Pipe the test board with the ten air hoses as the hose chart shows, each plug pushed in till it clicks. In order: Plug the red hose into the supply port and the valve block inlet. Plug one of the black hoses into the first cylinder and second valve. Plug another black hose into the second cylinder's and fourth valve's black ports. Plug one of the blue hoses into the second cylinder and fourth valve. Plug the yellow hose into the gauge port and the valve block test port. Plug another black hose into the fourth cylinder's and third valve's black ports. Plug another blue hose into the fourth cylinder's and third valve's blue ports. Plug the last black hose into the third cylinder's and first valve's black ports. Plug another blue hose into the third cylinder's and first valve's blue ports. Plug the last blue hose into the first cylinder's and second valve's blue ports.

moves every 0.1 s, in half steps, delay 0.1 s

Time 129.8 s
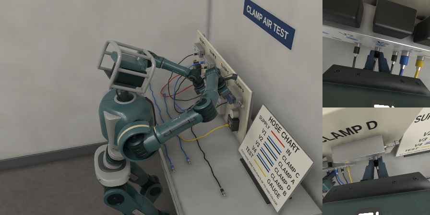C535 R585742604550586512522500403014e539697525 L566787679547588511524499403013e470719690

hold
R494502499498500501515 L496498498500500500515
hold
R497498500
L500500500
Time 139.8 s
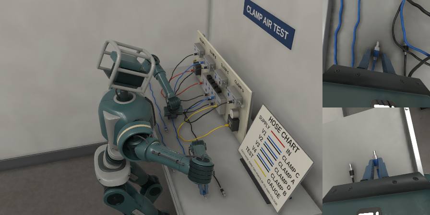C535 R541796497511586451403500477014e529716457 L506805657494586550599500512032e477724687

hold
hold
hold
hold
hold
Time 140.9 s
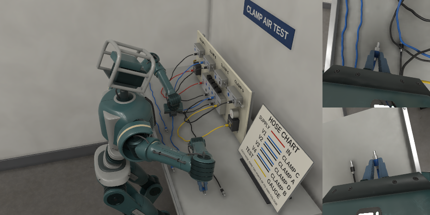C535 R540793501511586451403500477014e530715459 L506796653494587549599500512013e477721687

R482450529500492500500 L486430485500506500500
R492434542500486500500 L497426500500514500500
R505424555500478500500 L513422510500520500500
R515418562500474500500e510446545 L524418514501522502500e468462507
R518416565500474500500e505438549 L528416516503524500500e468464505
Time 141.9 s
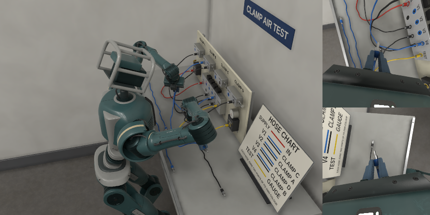C535 R542752531529586459418500442014e532688480 L514752656513587548597499476013e463703689

R516426569500474500500e480452546 L527426515500524500500e482486499
R519448576502470499500e482456555 L532446515502528499500
R521470582500468497500e496476559 L534470517502530499500
R522488590500466500500e508494562 L536488517500532500500
R523498594500464500500 L538496519500534500500
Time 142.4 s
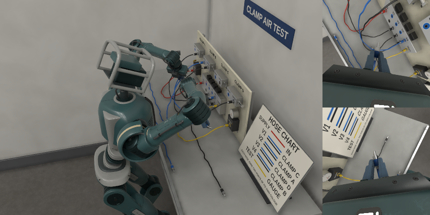C535 R546737552540586468438500422014e527676494 L522738660525586543587499451013e458700689

R521500595502462499500 L539500518502534499500
R520500594502462499500 L536504517500534500500
R520502594502462499500 L535512516500534500500
R519502596502462499500 L536524517500534500500
R519500596502464499500e501512557 L536542517500534500500
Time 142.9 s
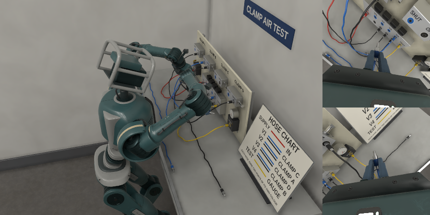C535 R552737578549586484469500405014e530679511 L533739665538586533567499426013e454705691

R519500596502464499500e505522555 L536554517499534498500
R519500596502462499500e507530555 L535558516499534498500
R519502596502462499500 L535558516500534500500
R519502596502462499500 L535558516500534500500
R520502591502464499500 L534558514499534498500
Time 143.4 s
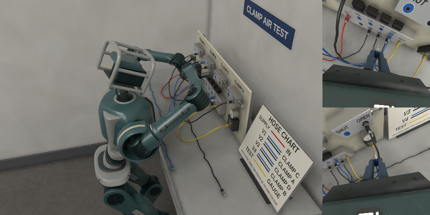C535 R557737605552586502504500400014e531685527 L543754670547586519540499408013e451713694

R527504573502472499500 L535558513499526498500
R533510553500482500500 L537560512500516500500
R543516532500490500500 L540560509500508500500
R546518517 L539558508
R536514507502500499500 L529544505
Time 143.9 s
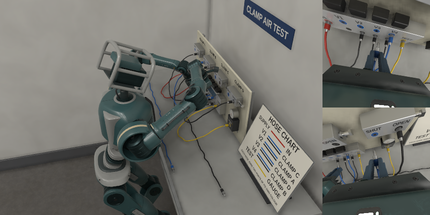C535 R565740621550586511523500403014e531692539 L553770673550586510523498403013e455717694

R524510504 L520528502502500499500
R511504501 L510514503
R504502499 L503506500500500500500
hold
R500500500 L500500500
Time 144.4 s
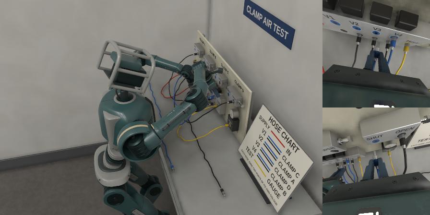C535 R570742621551585512523500403014e531695541 L557776674550586511523499403013e460718693

hold
hold
R500500500
hold
hold
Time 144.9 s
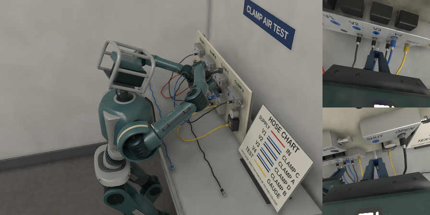C535 R570742622551585512523500403014e531695541 L557776674550586511523499403013e460718693

hold
hold
hold
hold
hold
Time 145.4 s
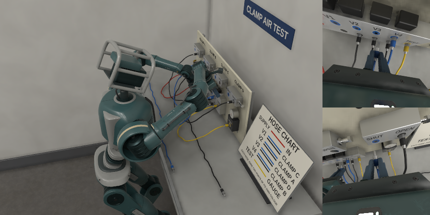C535 R570742622551585512523500403014e531695541 L557776674550586511523499403013e460718693

hold
R502498499 L501498502
R515496493 L510496513
R528492491 L518494524
R528496493 L520498520
R520502500 L519502511500502500500
R514504502 L515504503
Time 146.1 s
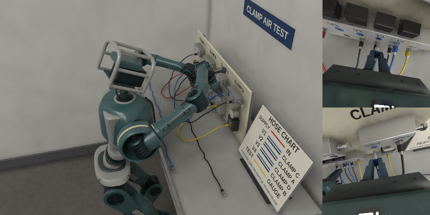C535 R575741620551585512523500403014e532696540 L560775678550586511523499403013e461718692

R514504502 L515504503
R514502502 L512502503
R512500503 L512500503
R510498503
hold
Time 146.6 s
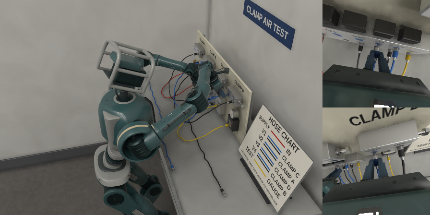C535 R578742621550586512523500403014e532698541 L564776679550586510522499403013e465718692

R507498502
hold
R508498501 L507500502
R515498503 L514500502
R522498506 L521500504
R525498506 L524500504e519490492
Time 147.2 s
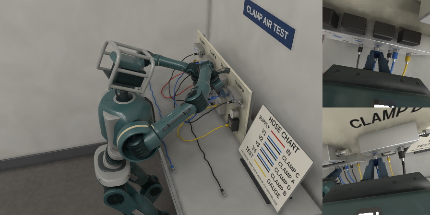C535 R579742621550586511522500403014e532698542 L565776679550586510522499403013e466718691

R528498506 L526500505
R528500506 L526500505
hold
hold
R507500502 L506502501
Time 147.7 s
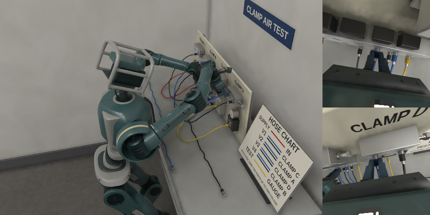C535 R580742621549586511522499403014e531700544 L566776679549587510523499403013e468717690

R497500500 L496502498
R494500499 L494500499
L496500498
hold
hold
R494498499500500500514 L496500498498500501515
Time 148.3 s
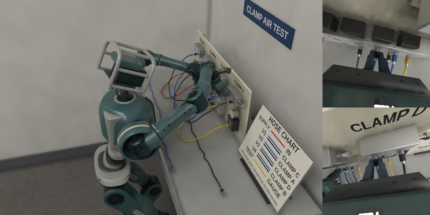C535 R580742621551585512523500403014e532698542 L566776679551586510522499403014e467717691

hold
R497498500 L497500500
hold
hold
R503500500
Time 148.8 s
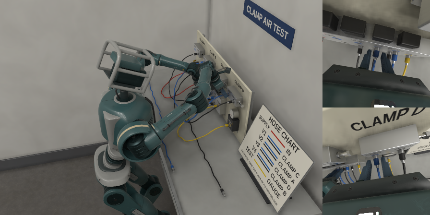C535 R580742621551585512523500403028e532698542 L566776679550586510522498403028e466717691

R500492500 L500494500
R494482499 L496482498
R482466496500500500504 L485466497500500500504
R468450492 L468450495
R461452482500504500500 L459444486502496499500
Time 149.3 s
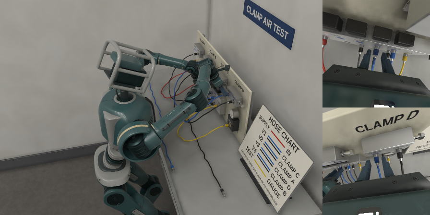C535 R577736621551585512523500403032e531696542 L563771679550586510522498403033e465716691

R461468467500510500500 L458450479500490500500
R472496448500520503500 L467462470501480502500
R486524427500530503500 L479474463501470502500
R494542414498534501500 L487480457500466500500
R496546410500536500500 L487480454500464500500
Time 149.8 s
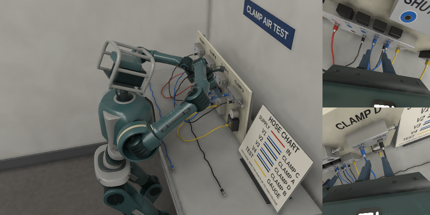C535 R570734607552586503505500400032e532689532 L555760671547586519539499408032e460713692

R494546411500538500500e512494450 L486480455500464500500e539468482
R494546411498538501500e510496454 L486482455500464500500
R494546414500538503500e510502454 L484482454500462500500
R494548414500538503500 L486482453498462501500
R492546412498538501500 L486482453500464500500
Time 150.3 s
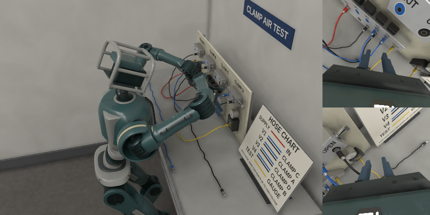C535 R569747583549586485470501405032e536688518 L550755658538586534569499427032e470705687

R492546412498536501500 L484482454500464500500
R491546413500536500500 L484482454500464500500
R490546412500538500500 L484482454500464500500
R491546413500538503500 L483482452498462501500
R491546413500536503500 L483482452498462501500e540468454
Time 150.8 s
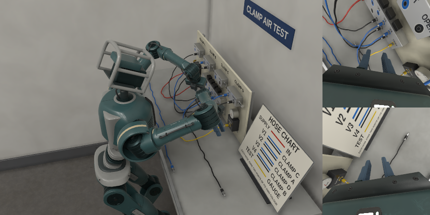C535 R567760558541586469438501421032e539691505 L546750645523586545589499455032e483699678

R491546413500536500500 L485482451500464500500e532454447
R491544413500538500500 L483482452500464500500e523444442
R490544416498538501500 L483482452500464500500e520450441
R490546416498536501500 L483482452500464500500e519454440
R490546416500536500500 L483482452500464500500e516460442
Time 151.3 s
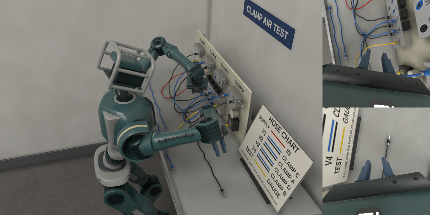C535 R564773534527586457415500447032e540697490 L542745632506586550599499489032e491687663

R489546415501536502500 L485480451500464500500e515470445
R490550422501534502500 L484482454498466501500e511470446
R492556435500530500500e495538458 L486486460498472501500e506474452
R494556457498520501500e501548469 L492490473500480500500
R497550480498510501500 L496496488500490500500
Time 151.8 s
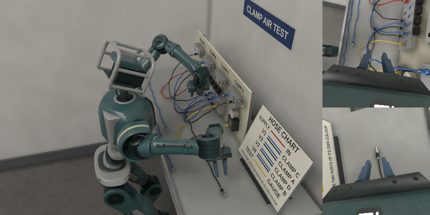C535 R562787514512587452403500476032e538705476 L538740620490587549598500519032e495677649

R498534494
hold
R500502500
hold
hold
R504512495
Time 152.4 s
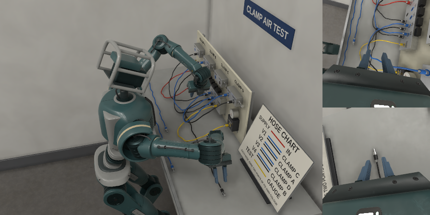C535 R562793512511587451402500479032e539711475 L538740619489587549598500522032e495677647

R506524485500502500500e500526490
R507532479e497536480
R508536478502502499500
R506534485
R502528493
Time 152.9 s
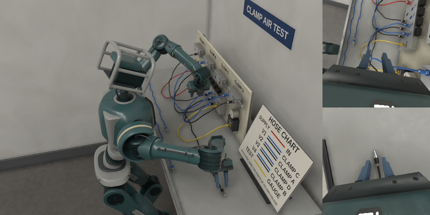C535 R564800508510587451402500480032e538717472 L538740619489587549598500522032e495677647

R500522497
R499516498
R500508500
R500506500
hold
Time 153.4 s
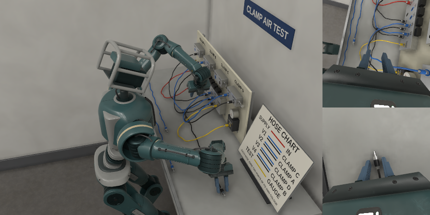C535 R564805507511587451402501480031e539719472 L537740619489587549598500522032e495677647

hold
R500502500
R501500502501500502469
hold
hold
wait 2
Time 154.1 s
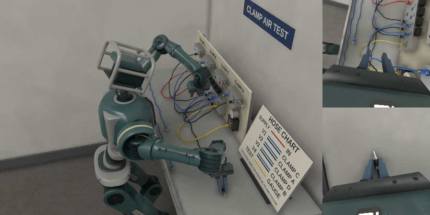C535 R564805507510587451402500480015e539719472 L538740619489587549598500522032e495677647

hold
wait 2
R500488497
R501476492 L500500497
R504466479 L501504489
R508464461 L503512475
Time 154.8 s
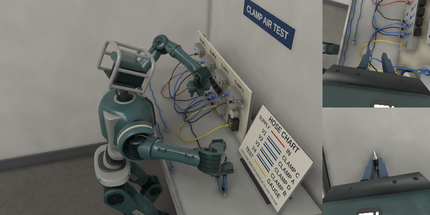C535 R564802506510587452402500480014e538718471 L538740619489587549598500522032e495677647

R515476435e465498446 L511522449
R520492411e453516430 L515532425
R521498397e446518428 L517536411
R522498394499498498500e442522431 L516538409
R523500396e442518441 L517538411
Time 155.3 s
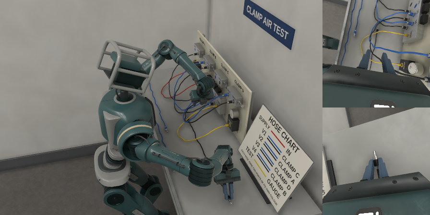C535 R568797487510587452402500480014e527719455 L541746603489586549598500522032e504680634

R523500396 L517540411
R523496396 L517538411
R522496394500498500500 L515538412
R521498397 L513550426
R521500400 L511564443
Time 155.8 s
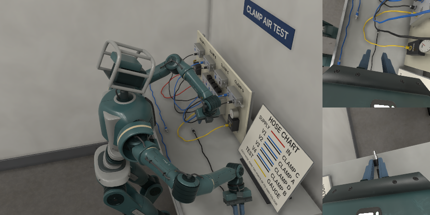C535 R575796458510587451402500479014e513723442 L545757578488586549597500522032e512691612

R522498402 L507584469e513544462
R522498402 L503600490e516550482
R521498403499498498500 L502606499e523570500
R520498408 L500604500e522580506
R516498426 L500582500e515568506
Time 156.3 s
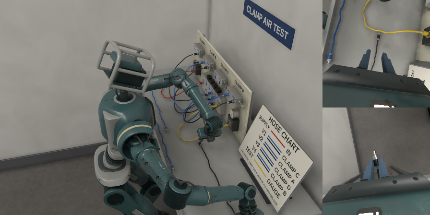C535 R580796430511587452402500478014e506724438 L547781571488586549597500522032e517706603

R511500449 L500556500e506544505
R506498475 L500528500e503520498
Le501508502
R498500501
hold
